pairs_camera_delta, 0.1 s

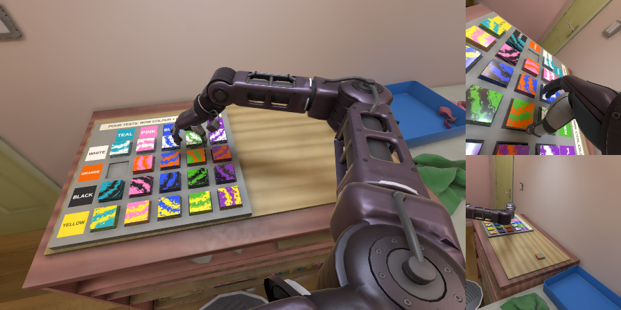R -116 -37 576, 0 65 76, -98 -14 12, 61, tips 13 2 105, 20 76 105, 5 76 105, -8 33 54, -18 33 50. Base. Head -31 50. Camera 1376, 0 -65 -76

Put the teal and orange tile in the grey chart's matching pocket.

position x=+59 y=-14 z=+10 rotation rx=+0.0 ry=+5.6 rz=+6.7 grip=-1 thumb thumb_x=+0 thumb_y=+0 thumb_z=+0 index index_x=+0 index_y=+0 index_z=+0 middle middle_x=+0 middle_y=+0 middle_z=+0 ring ring_x=+0 ring_y=+0 ring_z=+0 little little_x=+0 little_y=+0 little_z=-1 | base forward=+0 left=+0 turn_left=+0.0 | head pan=+0.1 tilt=+0.0
